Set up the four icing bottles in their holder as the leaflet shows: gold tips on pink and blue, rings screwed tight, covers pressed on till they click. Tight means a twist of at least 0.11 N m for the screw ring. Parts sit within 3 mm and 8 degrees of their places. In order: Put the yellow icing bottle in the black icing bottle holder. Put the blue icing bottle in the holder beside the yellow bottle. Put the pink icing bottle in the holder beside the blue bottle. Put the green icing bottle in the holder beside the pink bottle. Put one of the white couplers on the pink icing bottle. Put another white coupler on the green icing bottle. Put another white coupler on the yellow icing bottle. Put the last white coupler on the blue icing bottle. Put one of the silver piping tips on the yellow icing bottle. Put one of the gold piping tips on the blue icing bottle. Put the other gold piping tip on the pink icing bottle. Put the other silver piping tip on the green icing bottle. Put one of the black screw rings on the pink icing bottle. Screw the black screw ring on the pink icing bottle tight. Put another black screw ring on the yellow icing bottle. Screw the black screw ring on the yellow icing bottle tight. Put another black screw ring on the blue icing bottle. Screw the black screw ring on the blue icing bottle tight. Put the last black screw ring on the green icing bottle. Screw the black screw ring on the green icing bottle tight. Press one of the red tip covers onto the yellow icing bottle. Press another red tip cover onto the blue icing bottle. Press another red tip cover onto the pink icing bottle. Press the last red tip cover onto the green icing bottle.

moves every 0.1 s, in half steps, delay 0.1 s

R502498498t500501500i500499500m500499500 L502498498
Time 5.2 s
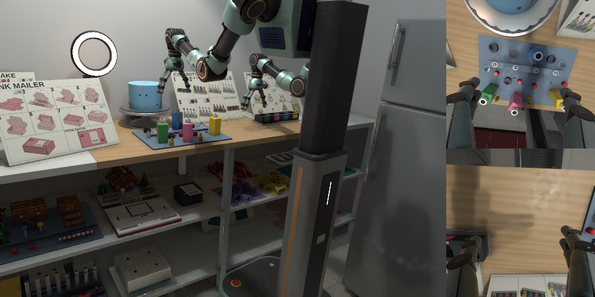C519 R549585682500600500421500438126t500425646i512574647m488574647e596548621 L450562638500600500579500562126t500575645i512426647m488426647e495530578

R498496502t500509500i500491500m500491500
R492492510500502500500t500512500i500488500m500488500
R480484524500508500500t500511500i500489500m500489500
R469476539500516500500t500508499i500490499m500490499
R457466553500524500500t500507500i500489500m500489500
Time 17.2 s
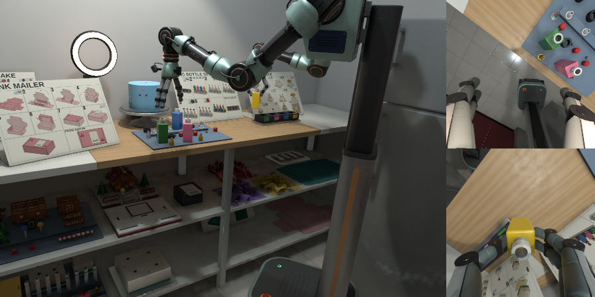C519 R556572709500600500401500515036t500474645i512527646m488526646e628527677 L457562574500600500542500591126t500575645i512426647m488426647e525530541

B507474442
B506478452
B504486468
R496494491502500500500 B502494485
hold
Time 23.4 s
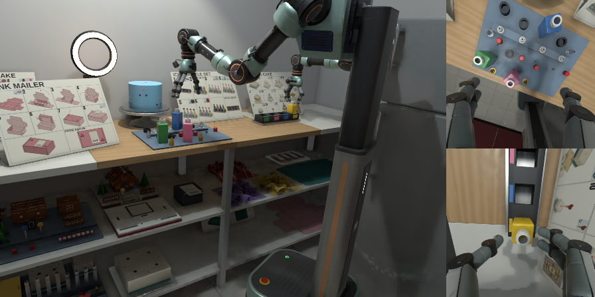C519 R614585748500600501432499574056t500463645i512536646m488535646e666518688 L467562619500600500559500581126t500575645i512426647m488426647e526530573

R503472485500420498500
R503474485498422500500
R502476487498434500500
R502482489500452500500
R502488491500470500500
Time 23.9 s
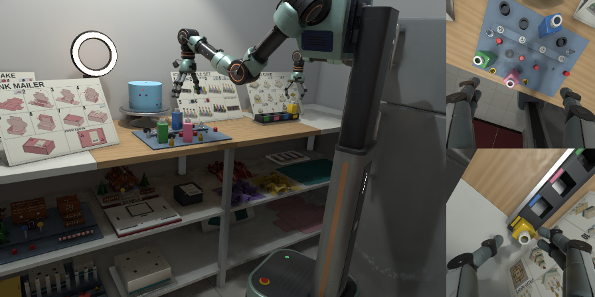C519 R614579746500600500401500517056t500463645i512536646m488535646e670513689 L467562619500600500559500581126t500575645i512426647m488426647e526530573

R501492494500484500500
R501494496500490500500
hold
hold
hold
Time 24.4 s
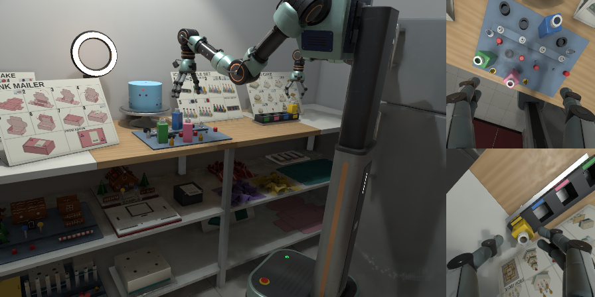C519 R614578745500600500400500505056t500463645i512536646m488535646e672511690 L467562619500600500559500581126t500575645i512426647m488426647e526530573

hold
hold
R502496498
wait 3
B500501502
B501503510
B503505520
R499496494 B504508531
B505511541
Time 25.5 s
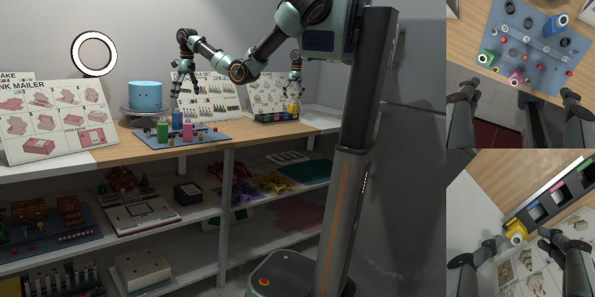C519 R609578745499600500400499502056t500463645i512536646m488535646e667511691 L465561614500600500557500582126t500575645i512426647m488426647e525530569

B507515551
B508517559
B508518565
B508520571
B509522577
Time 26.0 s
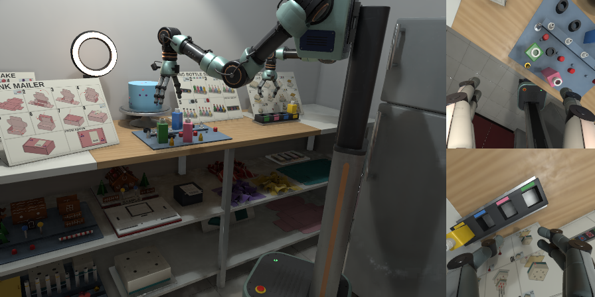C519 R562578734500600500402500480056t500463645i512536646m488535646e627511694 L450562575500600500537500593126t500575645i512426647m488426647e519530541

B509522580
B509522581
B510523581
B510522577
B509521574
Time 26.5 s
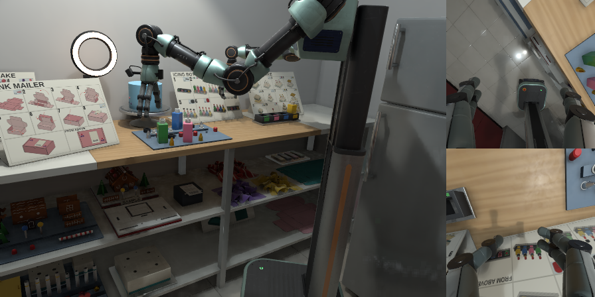C519 R511578707500600500411500455056t500463645i512536646m488535646e588511687 L446562524500600500511500599126t500575645i512426647m488426647e520530513

B508519569
B508518565
B507516557
B506514550
B505511540
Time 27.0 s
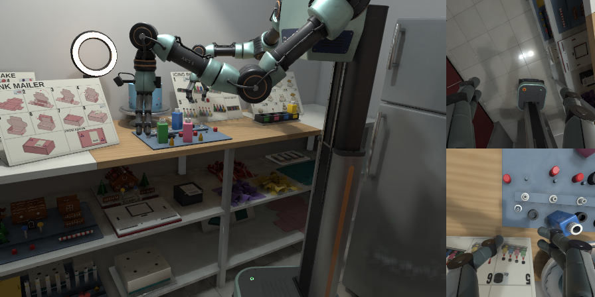C519 R471578671500600500425500434056t500463645i512536646m488535646e551511671 L454562478500600500486500599126t500575645i512426647m488426647e529530486

B503507529
B502504518
hold
hold
hold
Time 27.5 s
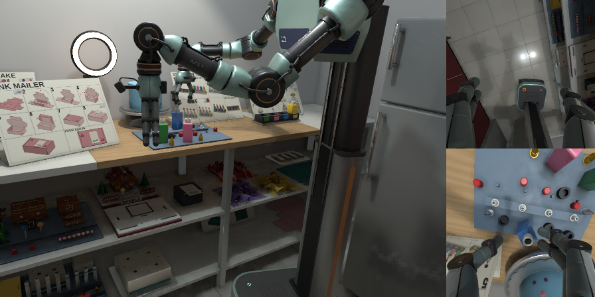C519 R459578654500600500432500427056t500463645i512536646m488535646e538511663 L460562460500600500476500597126t500575645i512426647m488426647e534530476

hold
hold
hold
hold
hold
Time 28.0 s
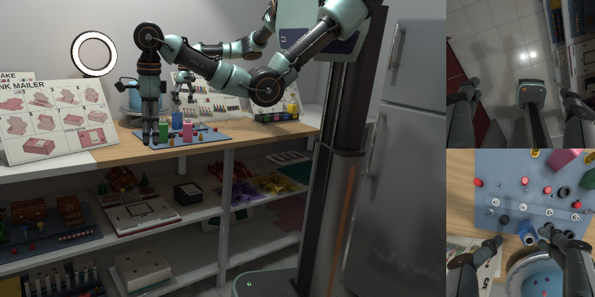C519 R459578655500600500432500427056t500463645i512536646m488535646e538511663 L460562461500600500477500597126t500575645i512426647m488426647e534530476

hold
R496500501500492500500
R486504501500482500500
R474506501500466500500
R469506500500454500500
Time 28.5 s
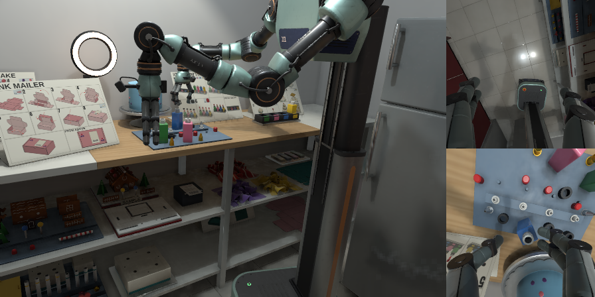C519 R457579655500600500436500423056t500463645i512536646m488535646e537513661 L460562461500600500477500597126t500575645i512426647m488426647e534530476

R475508499500456502500
R488510500502470502500
R498506500502482500500
R502500500500490500500
hold
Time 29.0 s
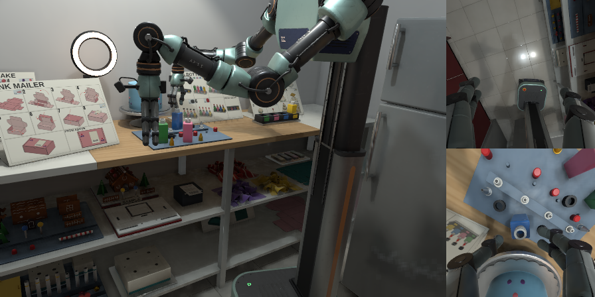C519 R451582655500600500464500407056t500463645i512536646m488535646e531519654 L460562461500600500477500597126t500575645i512426647m488426647e534530476

hold
hold
hold
R504498499
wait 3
R502510498
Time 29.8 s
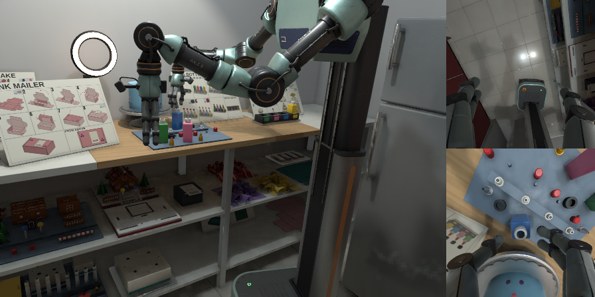C519 R452582656500600499465500406056t500463645i512536646m488535646e531519654 L460562461500600500477500597126t500575645i512426647m488426647e534530476

R504524497502502502500
R504538497
R504544499
R502540500
R502530500
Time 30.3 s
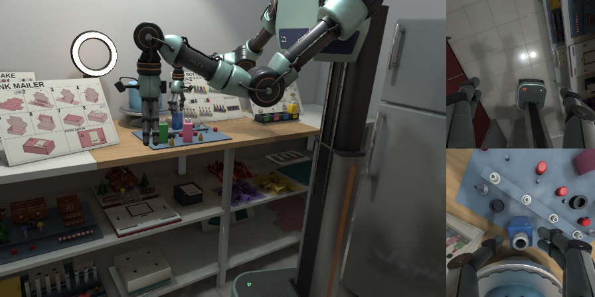C519 R452591656500600500464500407056t500463645i512536646m488535646e531523651 L460562461500600500477500597126t500575645i512426647m488426647e534530476

R502516498
R504506497
hold
R504498499
hold
hold
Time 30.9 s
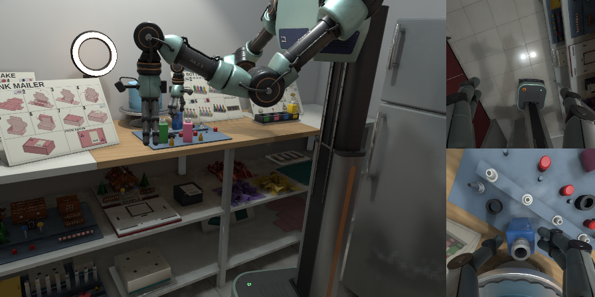C519 R452595656500600500464500407056t500463645i512536646m488535646e531525649 L460562461500600500477500597126t500575645i512426647m488426647e534530476

Rt500504500i500496500m500496500
Rt500505500i500495500m500495500
Rt500505500
Rt500505500i500495500m500495500
Rt500505500i500495500m500495500
Rt500505500i500495500m500495500
Rt500505500i500495500m500495500
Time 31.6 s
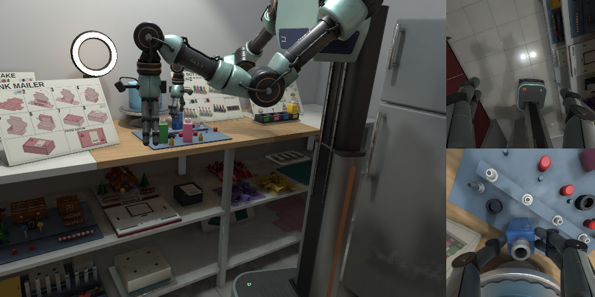C519 R452595656500600500464500407041t500470645i512529647m488529647e531525649 L460562461500600500477500597126t500575645i512426647m488426647e534530476

Rt500501500i500499500m500499500
R504486499t500510497i500493498m500493498
R504472499500502500500t500519494i500485496m500485496
R503454495500504500500t500526490i500480494m500480494
R507444493500508500500m500480494
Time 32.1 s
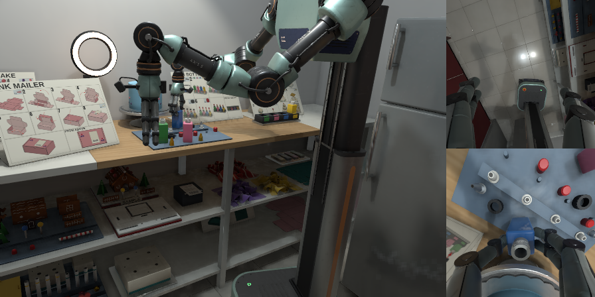C519 R452591656500600500463500407037t500473645i512527646m488527646e531524650 L460562461500600500477500597126t500575645i512426647m488426647e534530476

R510448488500524500500t500526490i500479494m500479494
R511456482500542500500m500479493
R512456479500558500500
R512454479500568500500
R513458481498564500500
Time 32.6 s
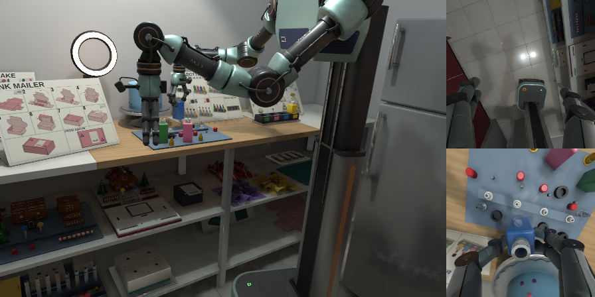C519 R454579652500600501433500425036t500473645i512526647m488526646e533519656 L460562461500600500477500597126t500575645i512426647m488426647e534530476

R511466484498552500500
R508476488500536500500
R506482491500524500500
R503488495500512500500
R504492497500506500500
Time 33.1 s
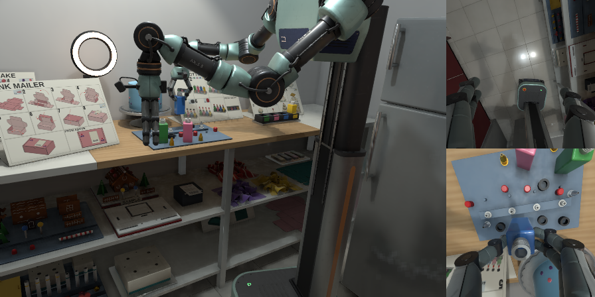C519 R455573649500600500411500455036t500473645i512526647m488526646e535515659 L460562461500600500477500597126t500575645i512426647m488426647e534530476

hold
hold
hold
B500499495
B499497485
B498495474
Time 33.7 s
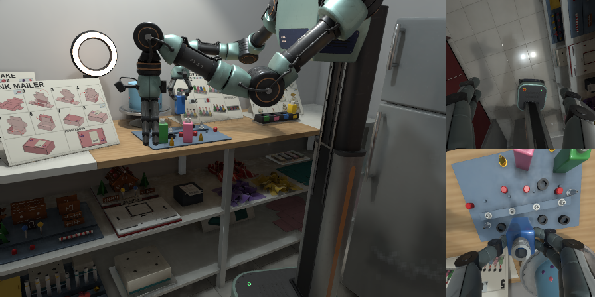C519 R456572650500600501410500457036t500473645i512526647m488526646e537514661 L459562462500600500478500597126t500575645i512426647m488426647e532530478

B498494464
B498492455
B497490446
B496489439
B495488433
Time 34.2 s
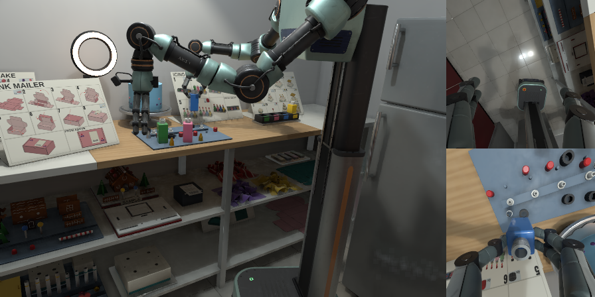C519 R473572672500600501404500470036t500473645i512526647m488526646e553514671 L449562486500600500492500600126t500575645i512426647m488426647e525530490

B495487427
B495487423
B495486419
B495486419
B495486421
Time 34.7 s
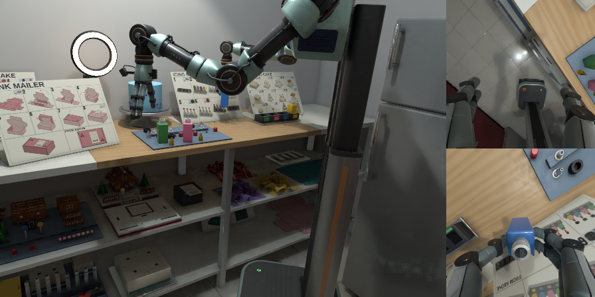C519 R514572707500600500400500498036t500473645i512526647m488526646e591514683 L441562534500600500519500598126t500575645i512426647m488426647e514530517

B495487423
B495487427
B496488431
B496489438
B497490445
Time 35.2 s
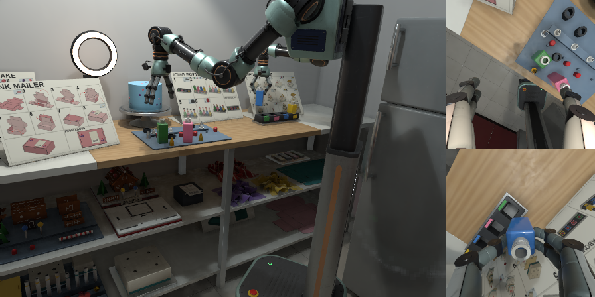C519 R569572731500600500404500528036t500473645i512526647m488526646e639514685 L447562588500600500548500588126t500575645i512426647m488426647e512530552

B497492455
B498494464
B499496474
B499497484
hold
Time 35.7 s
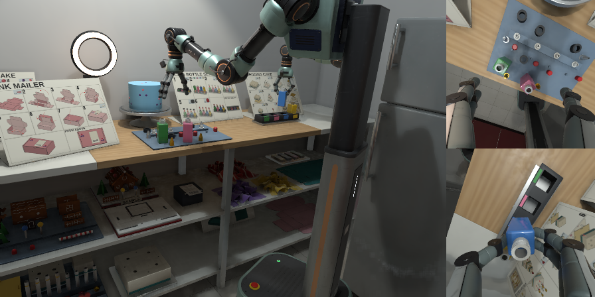C519 R596572736500600500409500541036t500473645i512526647m488526646e655514681 L455562611500600500559500580126t500575645i512426647m488426647e514530564

hold
hold
hold
hold
hold
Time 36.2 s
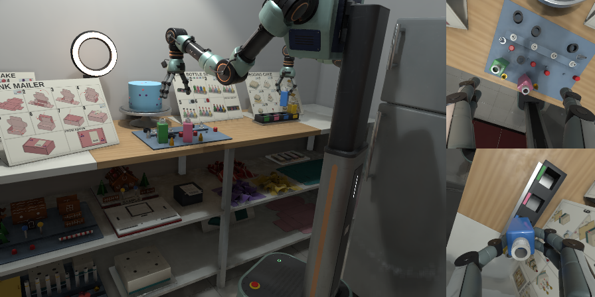C519 R597572736500600500409500542036t500473645i512526647m488526646e656515681 L456562613500600500560500580126t500575645i512426647m488426647e514530565

R504500501500508500500
R505504505500518500500
R504508509502534500500
R507510513502548500500
R507510513502552500500
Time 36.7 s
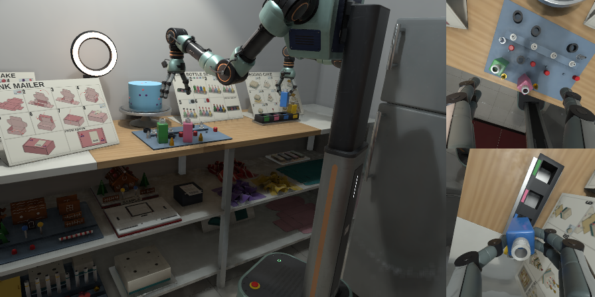C519 R598574738501600501418500558036t500473645i512526647m488526646e654516681 L456562613500600500560500580126t500575645i512426647m488426647e514530565

R507510513502550500500
R505508507502538502500
R504504499502524502500
R501502496500514500500
R499498496500506500500
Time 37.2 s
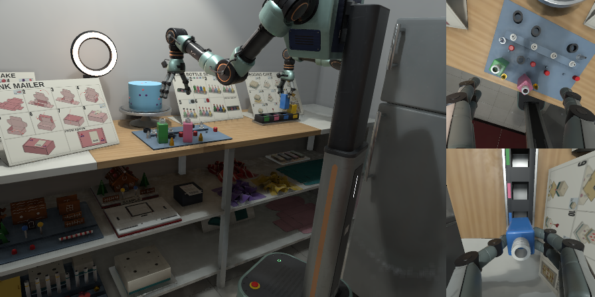C519 R599577741500600501442499582036t500473645i512526647m488526646e653517681 L456562613500600500560500580126t500575645i512426647m488426647e514530565

hold
hold
hold
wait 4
R497502493500502500500
R492508489
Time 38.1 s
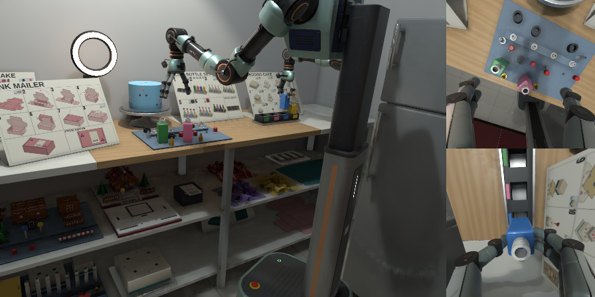C519 R599578741500600501445499583036t500473645i512526647m488526646e652518680 L456562613500600500560500580126t500575645i512426647m488426647e514530565

R492516489500502500500
R497520493
R499524494
R501524496
R501522496
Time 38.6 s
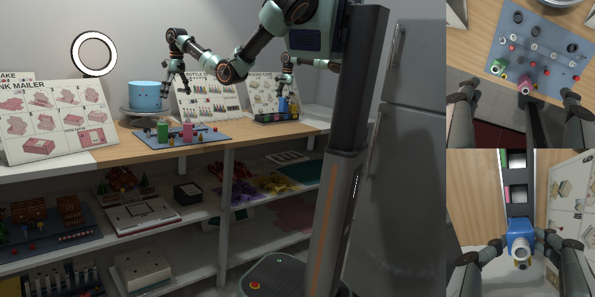C519 R598584739500600501446500584036t500473645i512526647m488526646e650522678 L456562613500600500560500580126t500575645i512426647m488426647e514530565

R499524496
R501524496
R501524496
R501520496
R501516496
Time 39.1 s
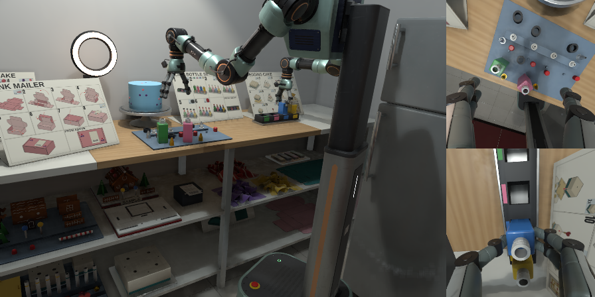C519 R598591739500600501446499584036t500473645i512526647m488526646e648525677 L456562613500600500560500580126t500575645i512426647m488426647e514530565

R501510496
R502504498t500525491i500479493
hold
hold
R501498496
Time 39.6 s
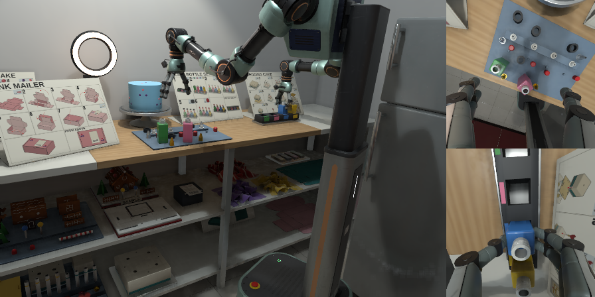C519 R598594739500600501446499584036t500473645i512526647m488526646e646526676 L456562613500600500560500580126t500575645i512426647m488426647e514530565

hold
Rt500519494i500484495m500484496
Rt500507499i500494499m500494499
Rt500499500i500501500m500501500
Rt500498500i500502500m500502500
Rt500497500i500503500m500503500
Rt500496500i500504500m500503500
R502496498t500492500i500508500m500508500
R500484498i500506500m500506500
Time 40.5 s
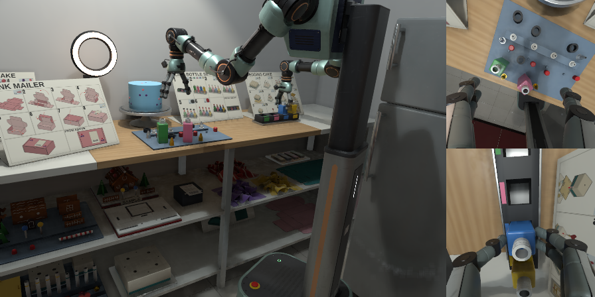C519 R598594739501600501446500584045t500469645i512531647m488531647e646526676 L456562613500600500560500580126t500575645i512426647m488426647e514530565

R499468496
R494454491
R486448482
R472452463500494500500
R457466437500486500500
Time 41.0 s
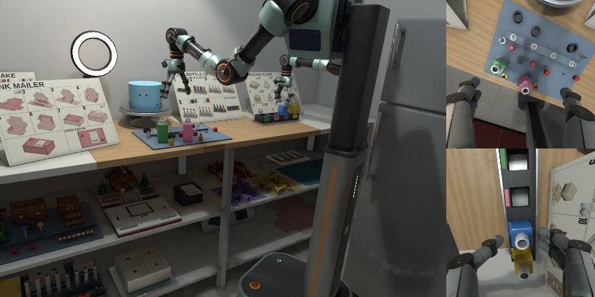C519 R595584737500600501445499584055t500463645i512536647m488536647e649523677 L456562613500600500560500580126t500575645i512426647m488426647e514530565

R452476410500478500500
R455480393498474500500
R461484395498474500500
R468488408498478500500
R477490435498484500500
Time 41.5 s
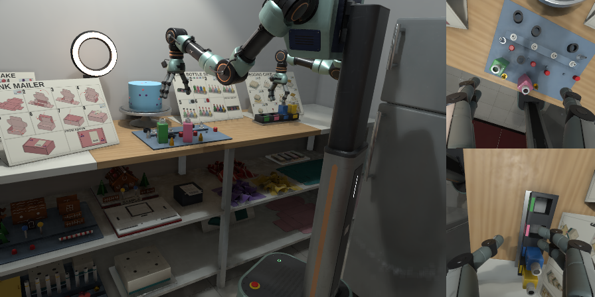C519 R584579713500600501429499570056t500463645i512536647m488536647e651528671 L456562613500600500560500580126t500575645i512426647m488426647e514530565

R484494460498490500500
R491496475498494500500
R497498486
hold
hold
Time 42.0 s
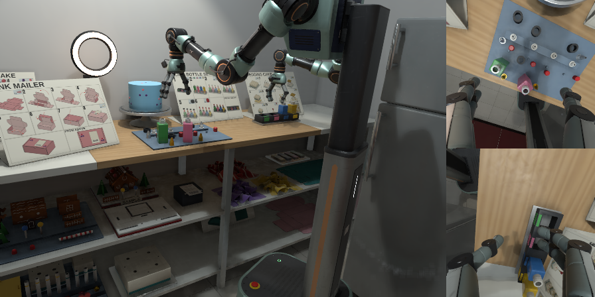C519 R581578705500600500424500565056t500463645i512536647m488536647e650533667 L456562613500600500560500580126t500575645i512426647m488426647e514530565

hold
R500496498
B500501505
B501503515
B501505526
B502506536
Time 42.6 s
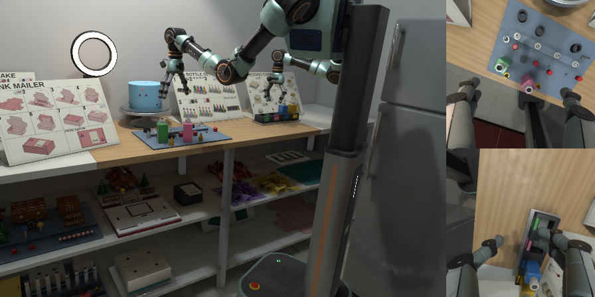C519 R576578704500600500422500563056t500463645i512536647m488536647e647533667 L454562608500600500558500582126t500575645i512426647m488426647e514530563

B502508546
B503510554
B503512562
B503512568
B503513574
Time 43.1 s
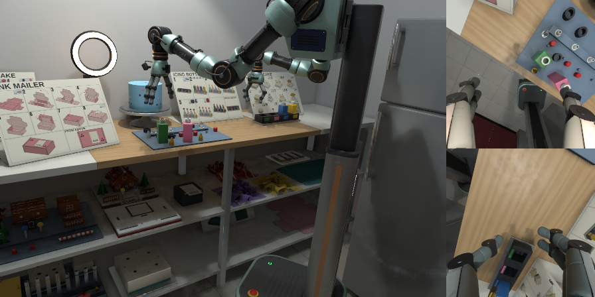C519 R545578692500600500412500547056t500463645i512536647m488536647e624533670 L444562575500600500541500591126t500575645i512426647m488426647e511530544

B503514576
B503515581
B503515581
B503515580
B503514578
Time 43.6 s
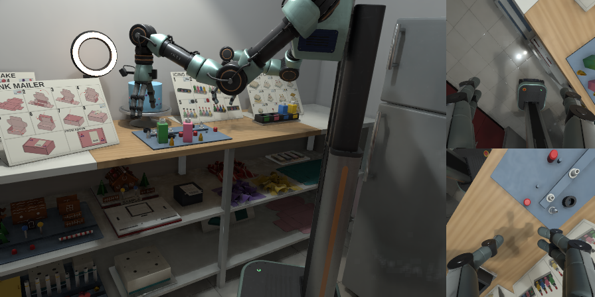C519 R505578665500600500402500519056t500463645i512536647m488536647e587533667 L442562523500600500513500599126t500575645i512426647m488426647e515530514

B503513575
B503512569
B503511562
B502510553
B502509547
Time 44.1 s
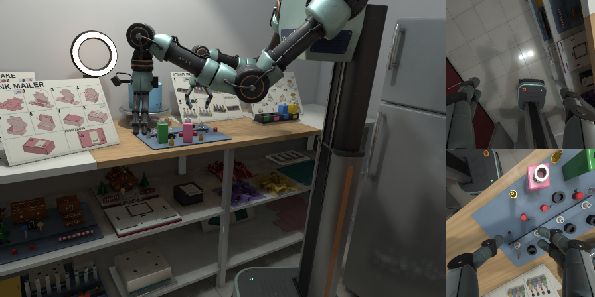C519 R475578628500600500400500492056t500463645i512536647m488536647e551533651 L454562475500600500485500599126t500575645i512426647m488426647e528530484

B502507537
B501504526
B500502515
hold
hold
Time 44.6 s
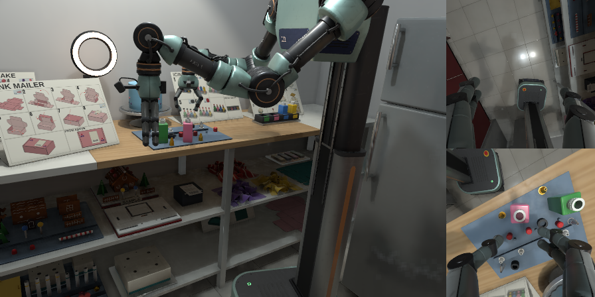C519 R468578615500600500401500483056t500463645i512536647m488536647e542533645 L460562461500600500477500597126t500575645i512426647m488426647e534530476

hold
R502498500
hold
hold
hold
